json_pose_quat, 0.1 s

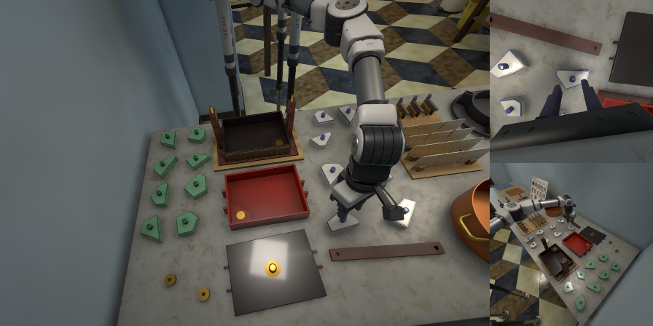R 952 99 92, 13 5 -99, 41 -91 1, 38. Base. Camera 1134 -131 623, -56 -2 -83, 10 99 -9
{"arm": {"position": [0.952, 0.099, 0.092], "rotation": [0.011, -0.976, -0.208, -0.068], "gripper": 0.038}, "base": [0.000, 0.000, 0.000]}

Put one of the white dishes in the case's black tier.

{"arm": {"position": [0.952, 0.099, 0.084], "rotation": [0.010, -0.976, -0.209, -0.069]}}
